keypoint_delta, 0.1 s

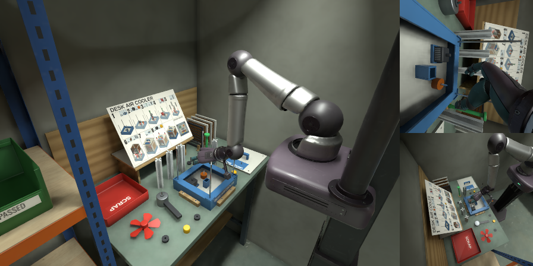R 25 626 897, -6 70 72, -100 -4 -5, 82, tips 15 -1 124, 24 95 125, 6 98 125, -10 40 66, -21 39 59. Base. Camera 735, 0 46 89, 100 -1 0

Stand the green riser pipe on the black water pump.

R472415543523524442568527494t500512500i500489500m500488500r500501499l500500499 B500500500
